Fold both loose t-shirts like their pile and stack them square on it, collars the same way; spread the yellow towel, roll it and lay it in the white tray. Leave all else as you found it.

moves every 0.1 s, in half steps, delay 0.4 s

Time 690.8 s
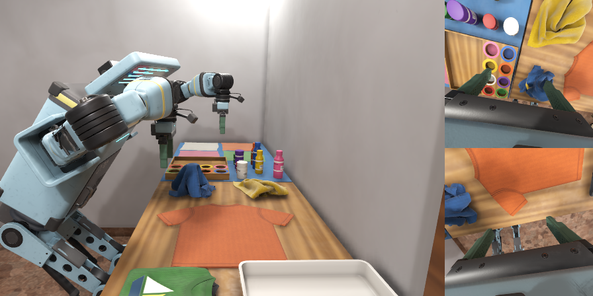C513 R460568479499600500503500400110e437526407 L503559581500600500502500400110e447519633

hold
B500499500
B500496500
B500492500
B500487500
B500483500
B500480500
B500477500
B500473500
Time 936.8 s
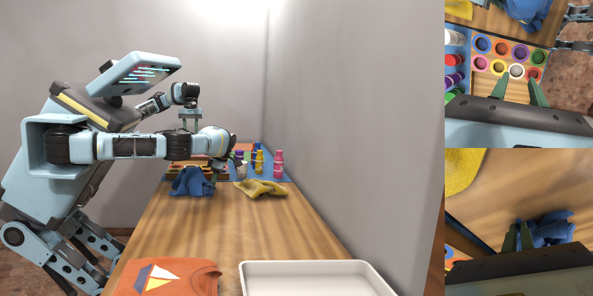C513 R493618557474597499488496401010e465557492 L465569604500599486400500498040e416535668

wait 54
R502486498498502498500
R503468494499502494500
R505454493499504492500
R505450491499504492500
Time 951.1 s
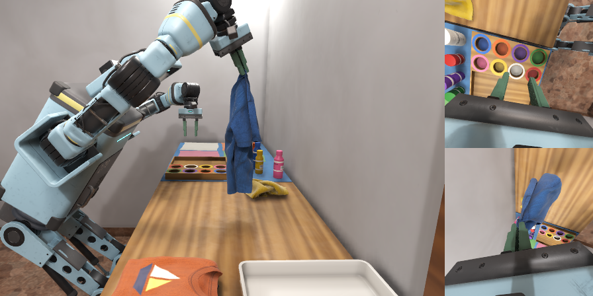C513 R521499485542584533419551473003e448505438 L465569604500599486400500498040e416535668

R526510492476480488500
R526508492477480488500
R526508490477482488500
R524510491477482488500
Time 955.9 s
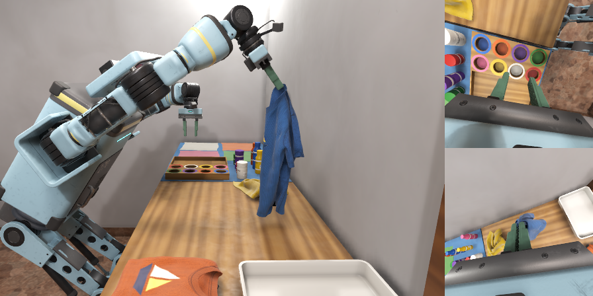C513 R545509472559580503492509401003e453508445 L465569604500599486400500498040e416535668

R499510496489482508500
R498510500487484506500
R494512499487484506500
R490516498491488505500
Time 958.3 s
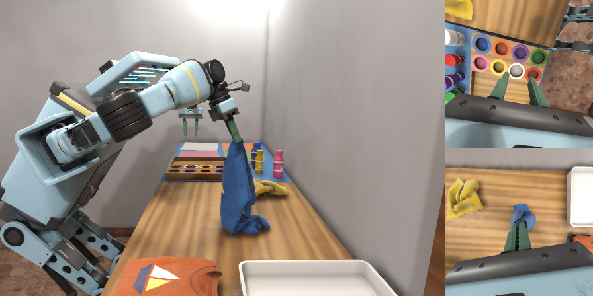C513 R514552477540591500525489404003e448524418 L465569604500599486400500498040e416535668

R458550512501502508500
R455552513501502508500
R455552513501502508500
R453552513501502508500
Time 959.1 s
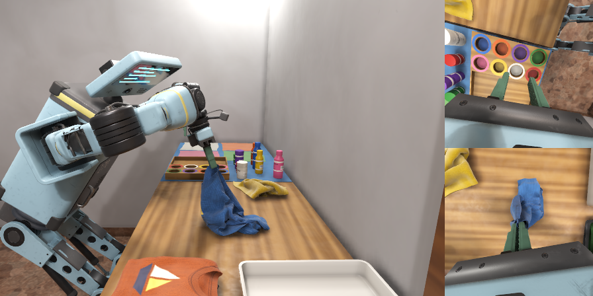C513 R495574482532595501525492403003e445531412 L465569604500599486400500498040e416535668

R458548512501502508500
R460546510501502508500
R462542510501502508500
R466542509501502508500
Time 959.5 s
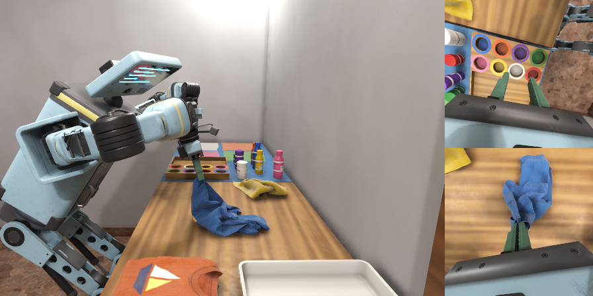C513 R485585485527596500523494403003e446535411 L465569604501599486400500498040e416535668

R468540509498500510500
R471538508498500510500
R472536508501502508500
R472534508501502508500e507510505
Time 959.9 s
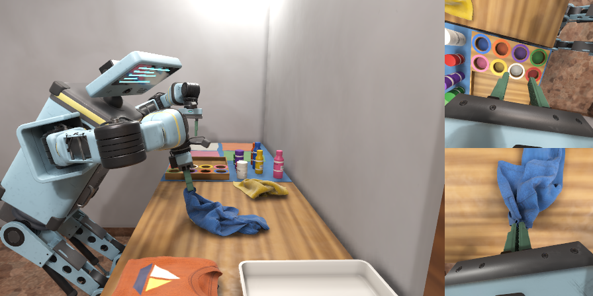C513 R476595487521598501522496403003e447538411 L465569604500599486400500498040e417536668

R473532506500502510500
R477530507500502510500
R481530505501502508500
R488518502
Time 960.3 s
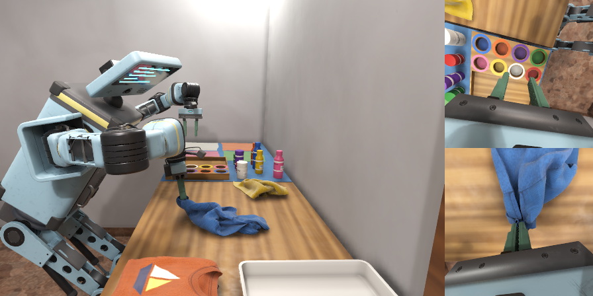C513 R470603489514599500521497402003e449542412 L465569604500599486400500498040e417536668

R496506501500500502500
hold
hold
hold
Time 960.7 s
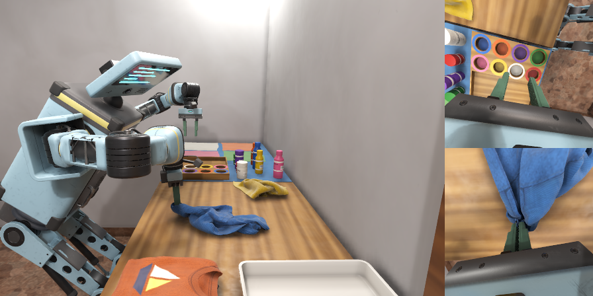C513 R465610490508600500519499402003e450545414 L465569604500599486400500498040e417536668

R498502500500500500510
R498506500500500500519
hold
R498500500500500500504
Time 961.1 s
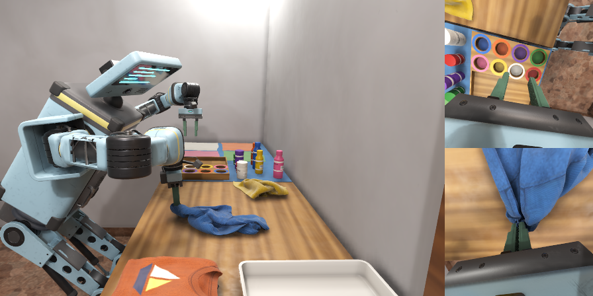C513 R465610490507600500520498402003e450546414 L465569604500599486400500498040e417536668

R496486499
R494468497500500500504
R494452497
R495446495
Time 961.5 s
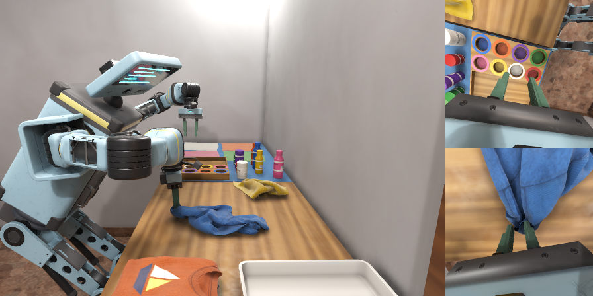C513 R464611490507600500519498402026e450546414 L465569604500599486400500498040e417536668

R499448494500506500500e489470492
R505454495502512500504e489470494
R511456494502516498500
R517456493500516498500
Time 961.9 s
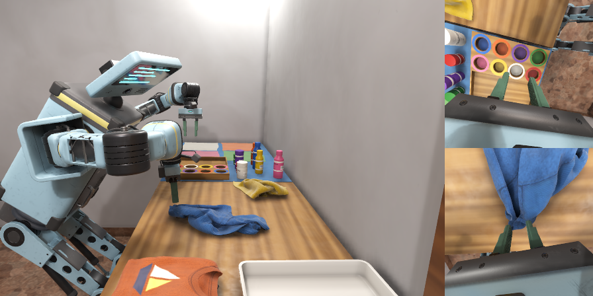C513 R463603489507600500519499402030e449543413 L465569604500599486400500498040e417536668

R522458489500516498500
R524464489502514498500
R515478494
R506492499500504500500
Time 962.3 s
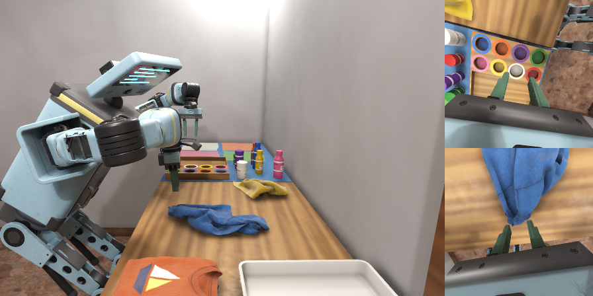C513 R465593488508600500510499401034e447537412 L465569604500599486400500498040e417536668

hold
hold
hold
B500497500
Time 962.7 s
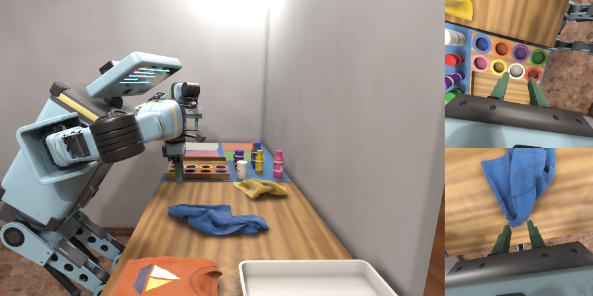C513 R469586486509600500502500400034e445535411 L465569603500599486400500498040e417536668

B500493500
B500488500
B500484501
B500479501
B500475501
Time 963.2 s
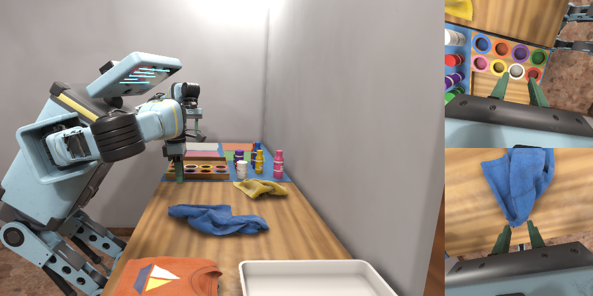C513 R469586486509600500502500400034e446535411 L465569603500599486400500498040e417536668

B500471501
B500468501
B500467501
B501465501
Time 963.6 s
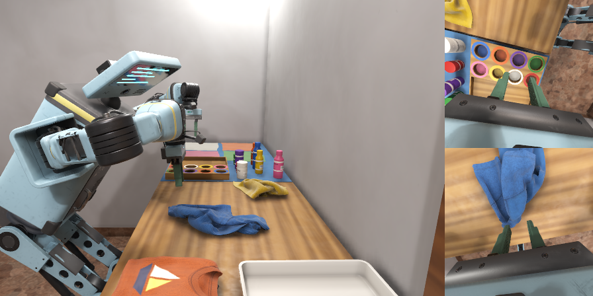C513 R469586478509600500502500400034e446535404 L465569596500599486400500498040e417536661

B501463501
B500462502
B500463502
R498500500 B500464501
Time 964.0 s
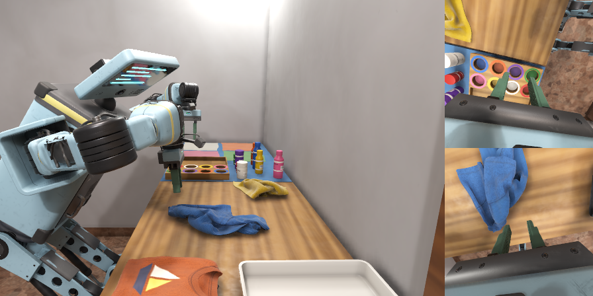C513 R470586465509600500502500400034e446535391 L465569582501599486400500498040e416536648

B500465501
B500467501
B500470501
B500474501
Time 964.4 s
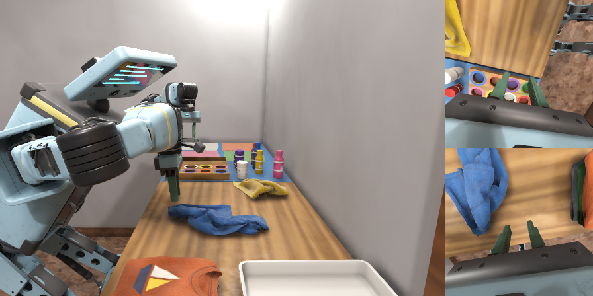C513 R470586449509600500503500400034e448535375 L465569566501599486400500497040e416536632

B500477501
B501481501
B501485500
B500490500
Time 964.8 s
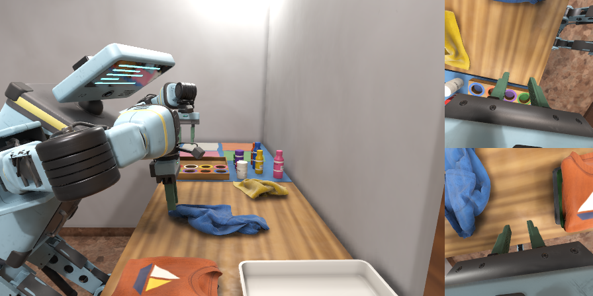C513 R471586435509600500503500400034e448535361 L466569552501599486400500497040e416536617

hold
hold
hold
hold
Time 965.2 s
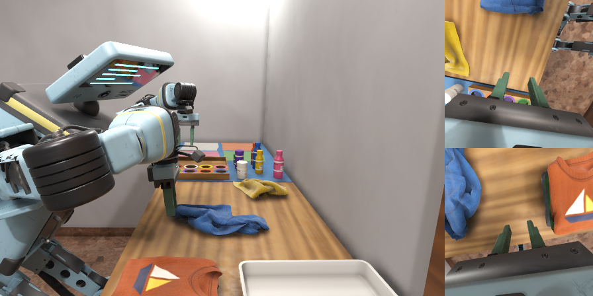C513 R471586427509600500503500400034e449535353 L466569544501599486400500497040e416536609

hold
hold
hold
L500500498500502500500
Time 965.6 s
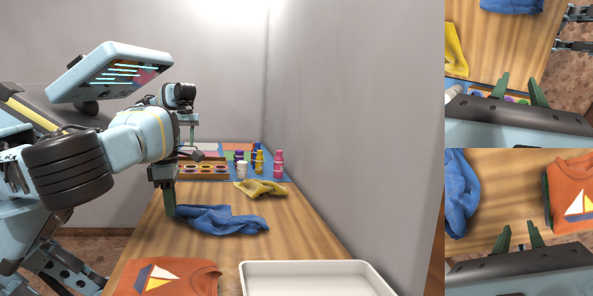C513 R471586427509600500503500400034e449535352 L466569545501599486400500497040e416536608

L504502486500514500500
L508502473502524498500
L511504467503530496500
L511506465502532498500
L509508467502530498500
